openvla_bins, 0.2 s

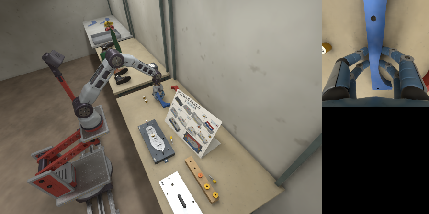R -14 -90 1550, 11 72 69, 93 -32 18, 27, tips 18 -22 147, 18 21 147, -18 15 147, -18 -22 147. Base. Camera 1035, -11 -71 -69

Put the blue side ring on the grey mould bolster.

128 128 128 128 128 128 15 128 148 118 128 101 114 128 102 112 128 156 113 128 128 128
